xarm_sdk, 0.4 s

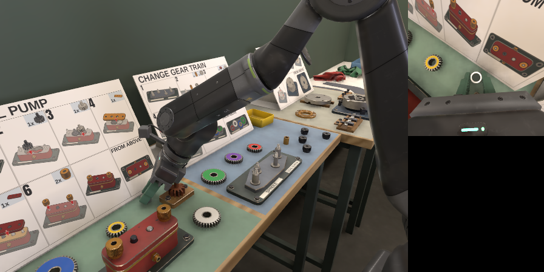R 589 260 19, 36 44 -82, 77 -64 0, 25. Camera 57 524 442, 69 -59 -42, -65 -76 -1
arm.set_servo_cartesian([589.4, 260.3, 19.0, 180.0, -34.7, 50.5])
arm.set_gripper_position(194)

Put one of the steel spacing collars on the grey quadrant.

arm.set_servo_cartesian([582.7, 236.0, 59.2, 180.0, -34.2, 47.2])
arm.set_gripper_position(0)
